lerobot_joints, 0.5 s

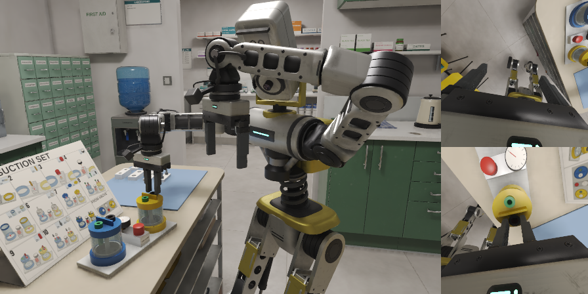R joints 86 50 -79 115 -91 99 35, 397 -188 139, 2 -2 -100, 50 -87 2, 24. L joints 140 44 -108 106 128 -98 59, 360 182 333, 0 0 -100, 0 -100 0, 110. Torso joints 424. Base. Camera 715 728 520, -51 -82 -25, -85 53 -1
{"right_j1.pos": 85.7, "right_j2.pos": 49.5, "right_j3.pos": -79.0, "right_j4.pos": 115.4, "right_j5.pos": -90.5, "right_j6.pos": 98.7, "right_j7.pos": 35.4, "right_grip.pos": 22, "left_j1.pos": 140.0, "left_j2.pos": 44.2, "left_j3.pos": -108.2, "left_j4.pos": 106.0, "left_j5.pos": 128.3, "left_j6.pos": -98.3, "left_j7.pos": 58.8, "left_grip.pos": 100, "t1.pos": 424.2, "forward.pos": 0.0, "left.pos": 0.0, "turn_left.pos": 0.0}

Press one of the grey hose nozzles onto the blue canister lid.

{"right_j1.pos": 87.5, "right_j2.pos": 57.1, "right_j3.pos": -76.2, "right_j4.pos": 119.6, "right_j5.pos": -86.7, "right_j6.pos": 101.4, "right_j7.pos": 32.5, "right_grip.pos": 31, "left_j1.pos": 140.1, "left_j2.pos": 44.2, "left_j3.pos": -108.2, "left_j4.pos": 106.0, "left_j5.pos": 128.3, "left_j6.pos": -98.3, "left_j7.pos": 58.8, "left_grip.pos": 100, "t1.pos": 424.2, "forward.pos": 0.1, "left.pos": 0.0, "turn_left.pos": 0.0}
